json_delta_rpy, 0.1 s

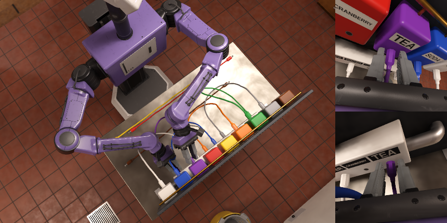R 625 -194 110, 83 7 -55, -5 -98 -20, 26. L 629 -119 276, 81 -28 -52, -4 -90 43, 26. Base. Camera 593 -211 1345, -17 13 -98, 64 77 -1

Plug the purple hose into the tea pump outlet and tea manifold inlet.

{"right": {"position": {"x": -7.2, "y": 0.0, "z": 3.6}}, "left": {"position": {"x": -6.5, "y": 2.2, "z": 5.6}, "rotation": {"roll": 0.4, "pitch": 0.4, "yaw": 0.0}}}
